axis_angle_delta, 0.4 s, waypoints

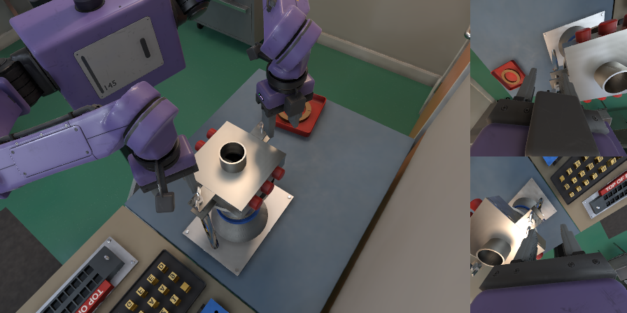R 518 -108 312, 0 0 -100, -27 -96 0, 47. L 537 144 311, 0 1 -100, -27 -96 0, 48. Base. Camera 805 -170 823, -45 31 -84, 65 76 -6

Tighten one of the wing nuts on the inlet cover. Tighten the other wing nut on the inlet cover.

right position: 3.8 0.3 0.0; rotation: -0.02 0.01 1.00 4.1; gripper: 4.8
left position: -3.9 -0.1 0.1; rotation: -0.12 -0.03 0.99 4.0; gripper: 4.8
base: 0.0 0.0 0.0
